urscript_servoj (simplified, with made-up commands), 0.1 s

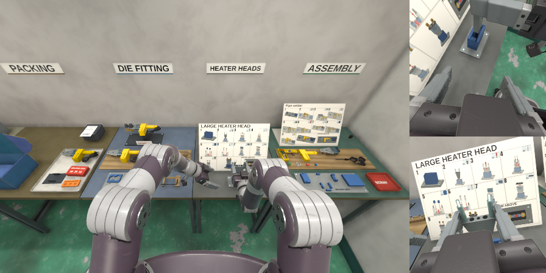R joints -2 36 69 74 1 -80 1, 560 -173 168, 99 2 -16, 2 -100 -1, 60. L joints -10 42 48 62 81 40 -137, 514 -39 119, 16 -67 -72, -97 -23 1, 94. Torso joints 798. Base. Camera 26 0 879, 73 1 -69, 1 -100 0
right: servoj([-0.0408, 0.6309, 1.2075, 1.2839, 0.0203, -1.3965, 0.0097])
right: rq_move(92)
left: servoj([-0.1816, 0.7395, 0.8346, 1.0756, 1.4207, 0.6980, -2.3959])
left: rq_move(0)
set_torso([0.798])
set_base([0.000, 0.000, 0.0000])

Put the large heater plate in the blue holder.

right: servoj([-0.0260, 0.6456, 1.2059, 1.2722, 0.0047, -1.3980, 0.0147])
right: rq_move(120)
set_base([0.000, 0.000, -0.0001])
